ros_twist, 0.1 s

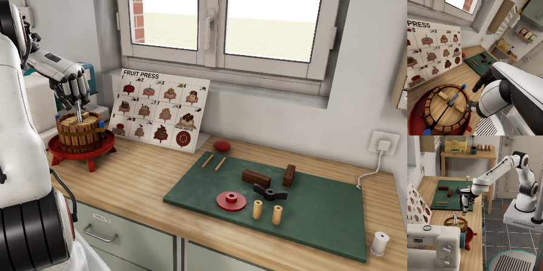R 371 530 232, 13 1 -99, 65 -76 8, 15, tips 21 41 177, 22 93 178, 9 61 105, -14 57 94, -30 55 85. Base. Camera -15 -449 582, 65 63 -42, 71 -71 3

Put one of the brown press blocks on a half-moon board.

twist: {linear: {x: 0.083, y: -0.106, z: 0.022}, angular: {x: 0.03, y: 0.16, z: 0.71}}
gripper: {position: 0.019}
thumb: {thumb_x: 0.000, thumb_y: -0.012, thumb_z: 0.000}
index: {index_x: 0.000, index_y: 0.013, index_z: 0.000}
middle: {middle_x: 0.000, middle_y: 0.000, middle_z: 0.000}
ring: {ring_x: 0.000, ring_y: 0.000, ring_z: 0.000}
little: {little_x: 0.000, little_y: 0.000, little_z: 0.000}
cmd_vel: {linear: {x: 0.000, y: 0.000}, angular: {z: 0.00}}
